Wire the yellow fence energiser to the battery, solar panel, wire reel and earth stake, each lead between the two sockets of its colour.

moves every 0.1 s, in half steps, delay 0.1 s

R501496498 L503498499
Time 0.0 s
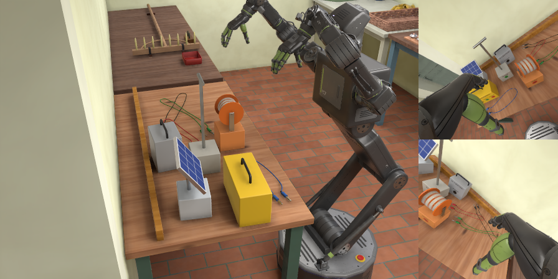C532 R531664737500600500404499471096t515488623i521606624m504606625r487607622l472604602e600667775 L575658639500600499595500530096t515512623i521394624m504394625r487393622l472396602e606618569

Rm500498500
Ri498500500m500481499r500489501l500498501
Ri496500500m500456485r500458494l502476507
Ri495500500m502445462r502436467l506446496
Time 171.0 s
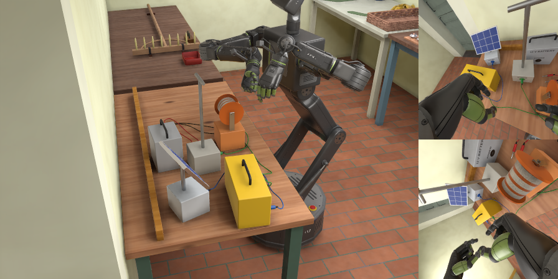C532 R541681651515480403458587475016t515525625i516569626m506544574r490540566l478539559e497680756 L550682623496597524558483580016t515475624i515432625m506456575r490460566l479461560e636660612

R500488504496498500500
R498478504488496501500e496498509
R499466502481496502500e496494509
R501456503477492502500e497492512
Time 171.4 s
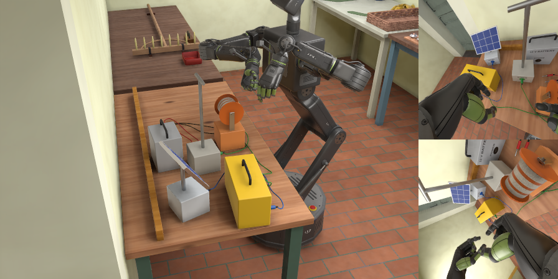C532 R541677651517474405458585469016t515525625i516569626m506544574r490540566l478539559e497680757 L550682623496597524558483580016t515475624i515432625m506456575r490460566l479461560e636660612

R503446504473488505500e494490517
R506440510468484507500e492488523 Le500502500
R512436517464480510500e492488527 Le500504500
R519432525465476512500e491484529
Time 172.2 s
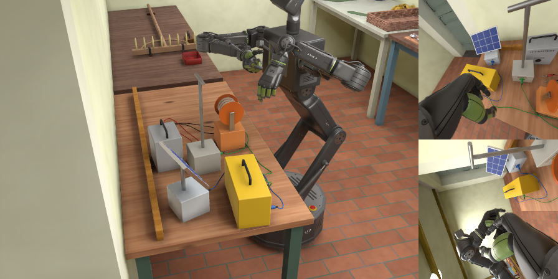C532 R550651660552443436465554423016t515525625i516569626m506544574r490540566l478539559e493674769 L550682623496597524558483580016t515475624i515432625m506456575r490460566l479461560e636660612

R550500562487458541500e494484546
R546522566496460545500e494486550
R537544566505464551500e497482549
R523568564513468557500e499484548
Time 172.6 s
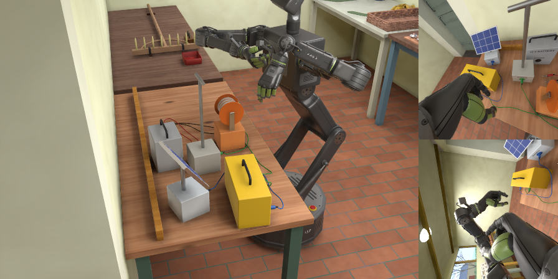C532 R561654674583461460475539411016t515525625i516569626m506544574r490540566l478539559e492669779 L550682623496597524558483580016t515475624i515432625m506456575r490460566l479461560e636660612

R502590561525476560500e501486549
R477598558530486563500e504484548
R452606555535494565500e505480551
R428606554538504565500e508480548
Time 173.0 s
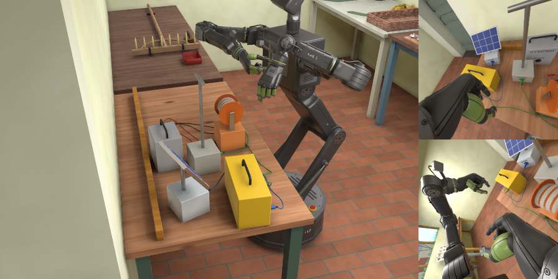C532 R560676687595509471470543415016t515525625i516569626m506544574r490540566l478539559e492666791 L550682623496597524558483580016t515475624i515432625m506456575r490460566l479461560e636660612

R408596554539514563500e508484548
R390582554538524560500e510488540
R379566555536530559500e509488542
R372548559533534556500e511488538
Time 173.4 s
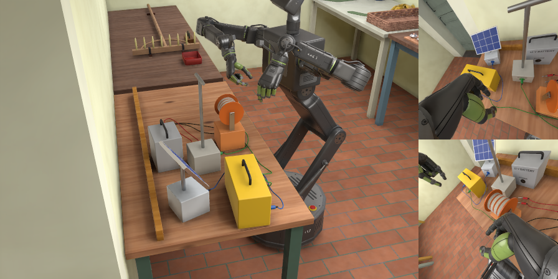C532 R537698698575558469439545435016t515525625i516569626m506544574r490540566l478539559e494663802 L550682623496597524558483580016t515475624i515432625m506456575r490460566l479461560e636660612

R374532560529538551500e511490534
R383516560522540546500e511492534
R394504560519538540500e511492527
R406494557516536536500e509494522
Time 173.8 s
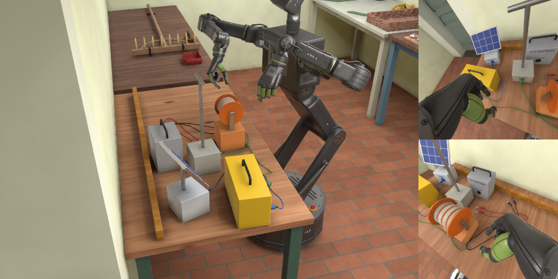C532 R508705710539585466410527465016t515525625i516569626m506544574r490540566l478539559e496661810 L550682623496597524558483580016t515475624i515432625m506456575r490460566l479461560e636660612

R421488551512532530500e508496517
R438486542509526524500e506496516
R455488534507520519500e504498511
R471490524505514513500
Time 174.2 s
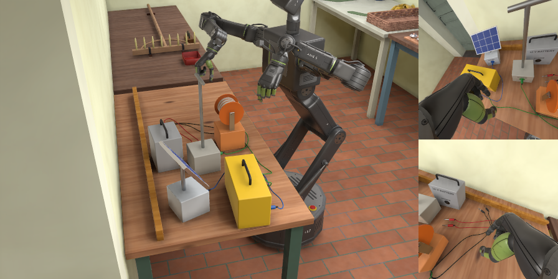C532 R489703721511594468401509491016t515525625i516569626m506544574r490540566l478539559e498660816 L550682623496597524558483580016t515475624i515432625m506456575r490460566l479461560e636660612

R487494514503508508500
R497496507
R501498503
hold
hold
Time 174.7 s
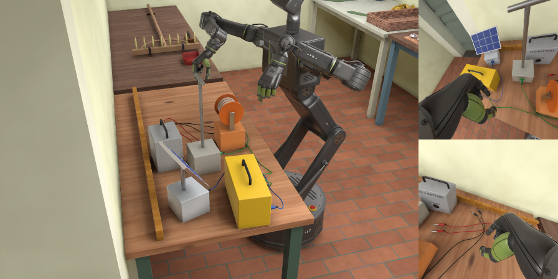C532 R487703723507595469400505494016t515525625i516569626m506544574r490540566l478539559e498660816 L550682623496597524558483580016t515475624i515432625m506456575r490460566l479461560e636660612

R499510488498496499500
R495524473496490498500
R489542457495486496500
R485552444494482495500
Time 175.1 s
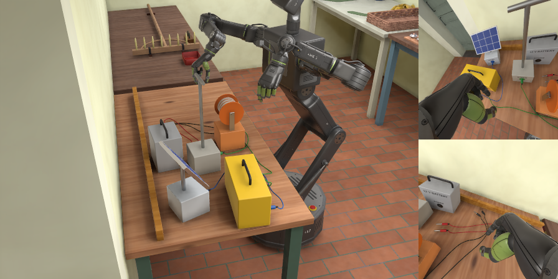C532 R486708717510594467401507488016t515525625i516569626m506544574r490540566l478539559e497663813 L550682623496597524558483580016t515475624i515432625m506456575r490460566l479461560e636660612

R484560435494480495500
R484562431494478495500
R482564430492478494500
R482564431492478494500t500501500i499499500
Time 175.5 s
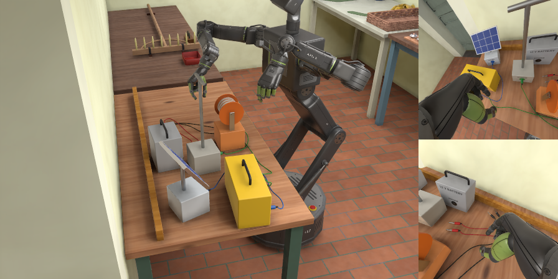C532 R483720704519592466404510474016t515525625i516569626m506544574r490540566l478539559e494669805 L550682623496597524558483580016t515475624i515432625m506456575r490460566l479461560e636660612

R482564431494478493500
R482564430494478493500
R483564428494478493500
R482564430494480493500
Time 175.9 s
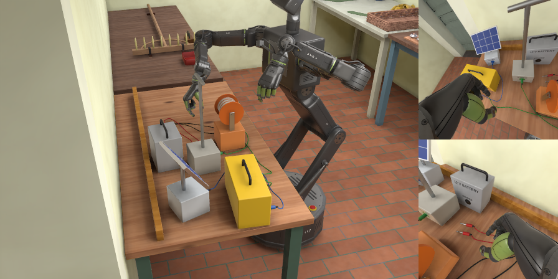C532 R479735688530590467411514457015t515526625i515568626m506544574r490540566l478539559e491678793 L550682623496597524558483580016t515475624i515432625m506456575r490460566l479461560e636660612

R486562436494482493500
R493558446495484496500
R503546461496490498500
R508532479
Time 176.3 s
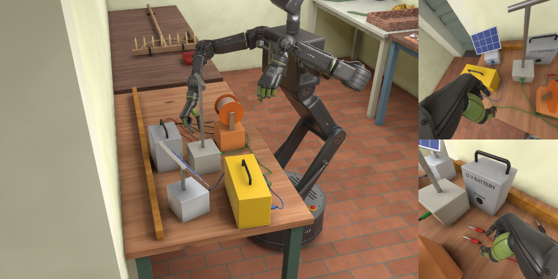C532 R477748675538587470418517446015t515526625i515568626m506544574r490540566l478539559e492687779 L550682623496597524558483580016t515475624i515432625m506456575r490460566l479461560e636660612

R507516494
hold
R501498503
Re499494493
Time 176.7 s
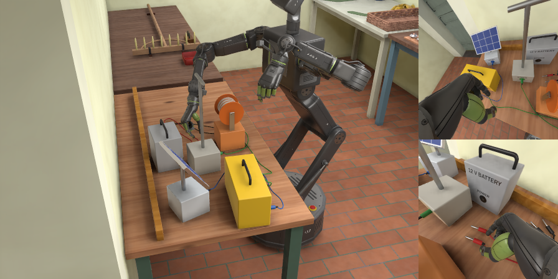C532 R478752673538587469418517445015t515526625i515568626m506544574r490540566l478539559e493690775 L550682623496597524558483580016t515475624i515432625m506456575r490460566l479461560e636660612

hold
hold
R506512496t500502500i500498500
R511526490t500502499i500497499
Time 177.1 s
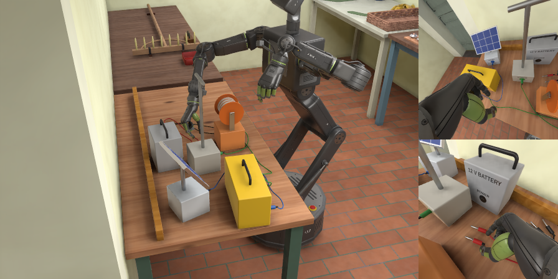C532 R478752672538587469418517445015t515526625i515568626m506544574r490540566l478539559e493689775 L550682623496597524558483580016t515475624i515432625m506456575r490460566l479461560e636660612

R513534486t500502500i500498500
R512532488i500499500
R511528492
R511522496
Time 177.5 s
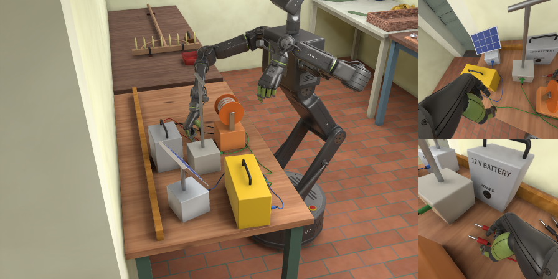C532 R480760669538587470418517445012t515528625i515566626m506544574r490540566l478539559e495693771 L550682623496597524558483580016t515475624i515432625m506456575r490460566l479461560e636660612

R506512501
hold
hold
R504506502501500498500
hold
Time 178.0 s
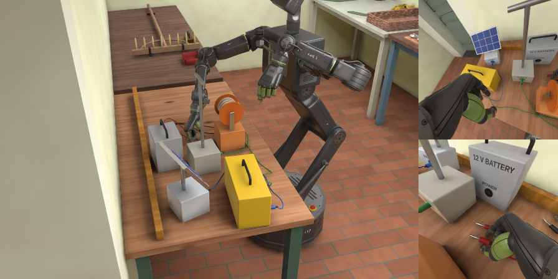C532 R481761669538587469418516445011t515528625i515565625m506544574r490540566l478539559e495694770 L550682623496597524558483580016t515475624i515432625m506456575r490460566l479461560e636660612

R505504504
Rt500506499i500496500
hold
hold
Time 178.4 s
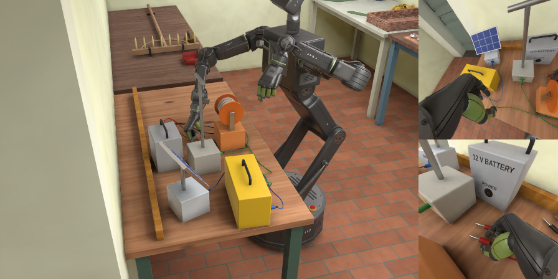C532 R481761668538587469418516445008t515531624i516563625m506544574r490540566l478539559e495695770 L550682623496597524558483580016t515475624i515432625m506456575r490460566l479461560e636660612

Rt499503500i500496500
Ri500496500
Rt499500500
Rt501503499i501497499
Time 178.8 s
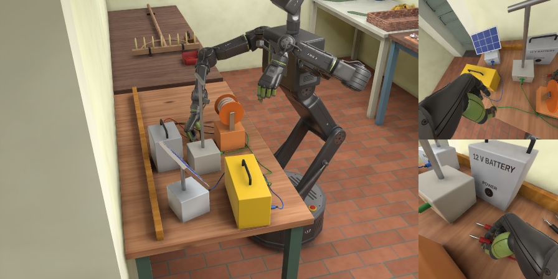C532 R481762668538587469418517445002t515534624i516559625m506544574r490540566l478539559e495695770 L550682623496597524558483580016t515475624i515432625m506456575r490460566l479461560e636660612

Rt502512496i502489496m500500498r500500497l501500498
Rt502521492i503482492m500500497
Rt502521492i503481492m500500497l501500497
R503498504t502521492i504481492m500500497r500500497
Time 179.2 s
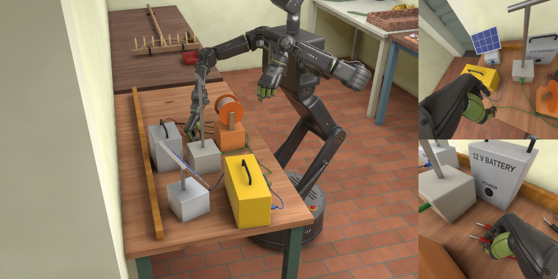C532 R481762668539587469418517445000t516535623i516557625m506544572r491540564l479539557e495695770 L550682623496597524558483580016t515475624i515432625m506456575r490460566l479461560e636660612

R503488504m500500497l500500498
R503474504m500500497r500500497l500500498
R500464504t501509497i497491496m500500497r500500497l500501498
R499454502m500500497l500501498
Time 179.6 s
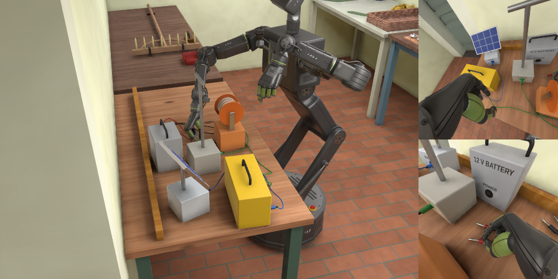C532 R482759669539587469418517445000t515544621i523550623m506544568r491540561l479539555e495693771 L550682623496597524558483580016t515475624i515432625m506456575r490460566l479461560e636660612

R501458503t501496503i494504502m500499507r499500506l500499505
R501466503t501498503l500499506
R501480503i498501502
Rt501503501i499498501
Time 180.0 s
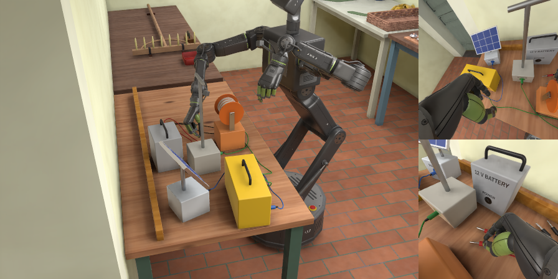C532 R482751669539587469418517445000t514540624i517554625m506543574r490540565l479539559e494689772 L550682623496597524558483580016t515475624i515432625m506456575r490460566l479461560e636660612

R501498503i500496500
Rt502511497i502491497m500500499r500500499l500500499
Rt502518493i503483493m500500497r500500497l501500497
Rt502512496i502490496
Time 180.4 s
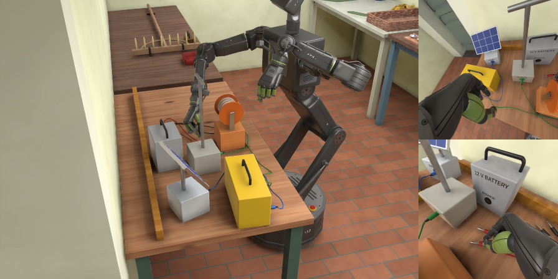C532 R481751669539587469418517445000t514542625i517552626m506543574r490540566l478539559e494689772 L550682623496597524558483580016t515475624i515432625m506456575r490460566l479461560e636660612

Rt501505498i501496498m500500497
R494500508t501502499i500498499m500500499
R486502515t501499499i500499500m500500501r500500501l500500501
R480504519t501486500i499512500m500500503r500500502l500500502
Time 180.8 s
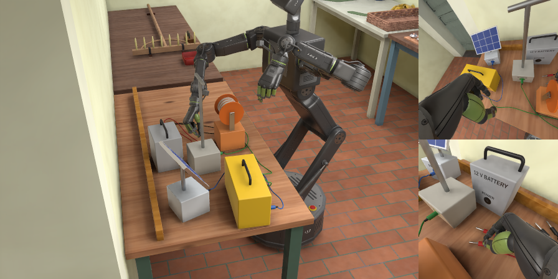C532 R480751669539587469418517445000t514542624i516553626m506543571r490540563l479539557e494689772 L550682623496597524558483580016t515475624i515432625m506456575r490460566l479461560e636660612

R481504517t501482500i499516500
R490502513r500500502l500500502
R497500507
hold
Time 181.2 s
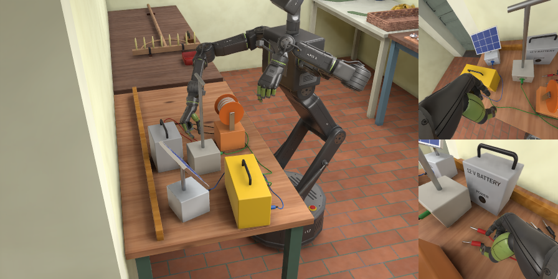C532 R477752672539587469418517445015t515525624i515568626m506543574r490540566l479539559e493690775 L550682623496597524558483580016t515475624i515432625m506456575r490460566l479461560e636660612

hold
hold
hold
R507504499497492505500t500502500i500499500
R512512497493484510500t500501500
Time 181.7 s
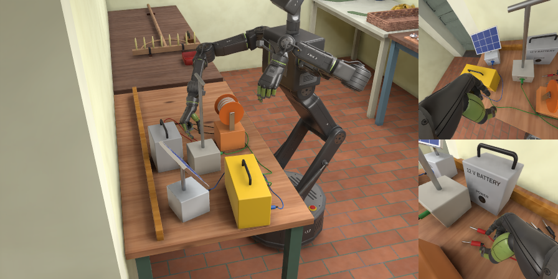C532 R477752672538587469418517445017t515524624i515570626m506543574r490540566l478539560e493690775 L550682623496597524558483580016t515475624i515432625m506456575r490460566l479461560e636660612

R516520494490478513500t500506499i500493499r500501499l501500499
R516522494486474515500t500503500i500498500r500501500l501500500
R517526492488478512500t500506499i500493498r500500499l500500499
R515528492492486507500t500500501i500501500r500500501l500500501
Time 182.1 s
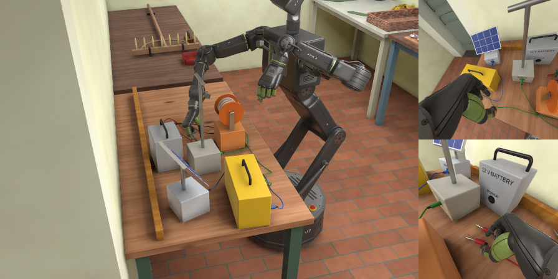C532 R480757671535588469428504431011t515528624i515566626m506543574r490540566l479539559e494693776 L550682623496597524558483580016t515475624i515432625m506456575r490460566l479461560e636660612

R514526493496492505500
R509520495
R505512498
hold
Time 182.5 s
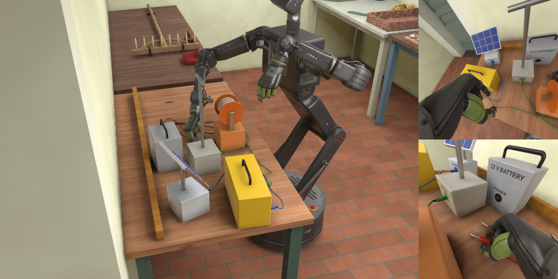C532 R482762669534588468432500427012t516528625i516566625m506543574r490540567l479539560e495697774 L550682623496597524558483580016t515475624i515432625m506456575r490460566l479461560e636660612

hold
R504506502
Rt499506499i500496500
Rt499506500
Ri500496500
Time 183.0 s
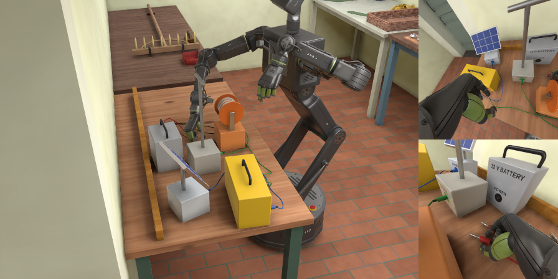C532 R482762669534588468432500427009t516530625i516565626m506543574r490540567l479539560e495698774 L550682623496597524558483580016t515475624i515432625m506456575r490460566l479461560e636660612

Rt499504500i500494500
Rt499505500i500495500
Rt499506500i500494500
Ri500497500
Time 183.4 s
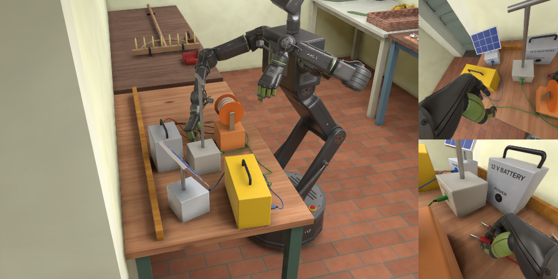C532 R482762669534588468432500427003t516533625i516560626m506543574r490540567l479539560e495698774 L550682623496597524558483580016t515475624i515432625m506456575r490460566l479461560e636660612

Rt499509497i501491497r500500499l500500499
Rt500517493i503483493m500500497r500500497l500500497
Rt501524489i504477489l501500497
R501504503i504479491m500500497r500500497
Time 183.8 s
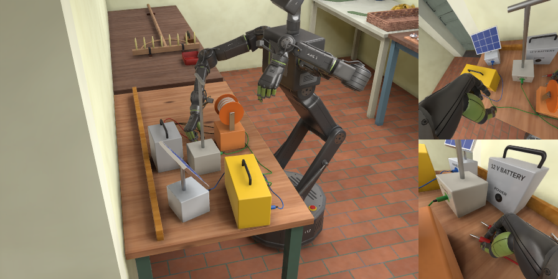C532 R482762669534588468432500427001t516534625i516557625m506543573r490540565l478539558e495698774 L550682623496597524558483580016t515475624i515432625m506456575r490460566l479461560e636660612

R501492503i503479491m500500497r500500497l501501497
R501478503t501524491m500500497
R499462502t503521492i503481492m500500497r500500497
R501452503t503514496i502488496m500500497r500500497l500500498
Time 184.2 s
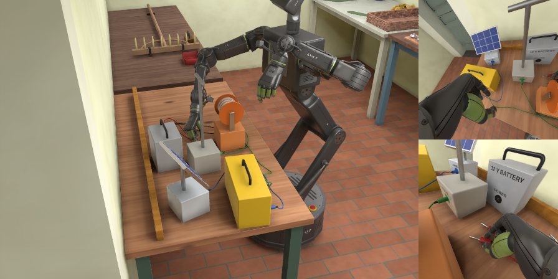C532 R482760668534588468432500427000t514535624i516557625m506544569r490540561l479540555e495697774 L550682623496597524558483580016t515475624i515432625m506456575r490460566l479461560e636660612

R503456504t503512497i502490497m500500497l500500498
R503468504m500500497r500501497l500500498
R501482503m500500497l500501498
Rr500501498
